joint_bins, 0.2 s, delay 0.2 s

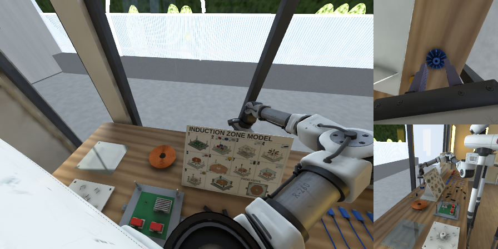R joints 41 108 -116 84 -57 70 -105, 792 -12 62, -13 12 -98, 70 71 -1, 36. Torso joints 671. Base. Camera 245 36 628, 66 32 -68, 44 -90 0

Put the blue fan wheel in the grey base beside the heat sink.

128 125 126 128 125 125 128 83 128 128 128 128
